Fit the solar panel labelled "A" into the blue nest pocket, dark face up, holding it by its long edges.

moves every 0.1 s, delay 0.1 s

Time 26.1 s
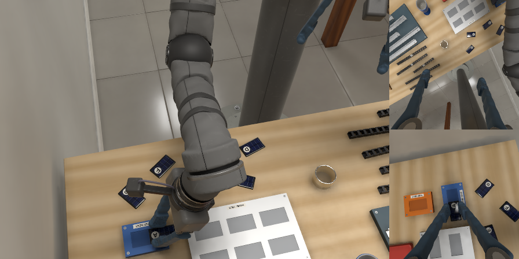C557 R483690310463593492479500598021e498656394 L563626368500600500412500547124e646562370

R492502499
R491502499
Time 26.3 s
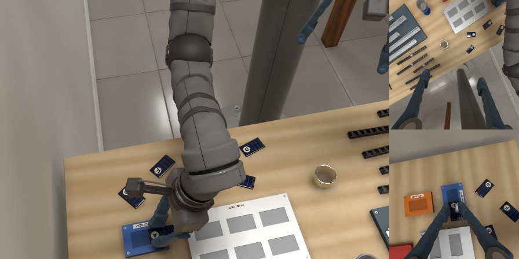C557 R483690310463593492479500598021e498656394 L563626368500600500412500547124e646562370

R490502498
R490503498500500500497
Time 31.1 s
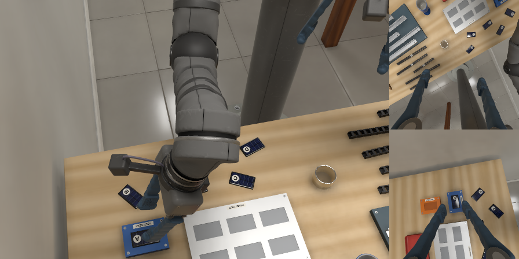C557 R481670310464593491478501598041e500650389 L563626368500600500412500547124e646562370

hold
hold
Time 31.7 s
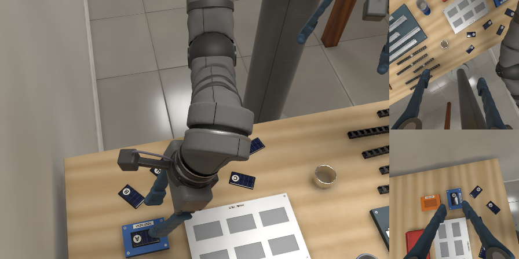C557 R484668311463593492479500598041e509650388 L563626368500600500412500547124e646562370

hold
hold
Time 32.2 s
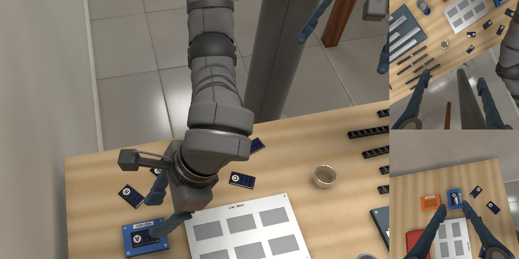C557 R484668311463593492479500598041e509650388 L563626368500600500412500547124e646562370

done
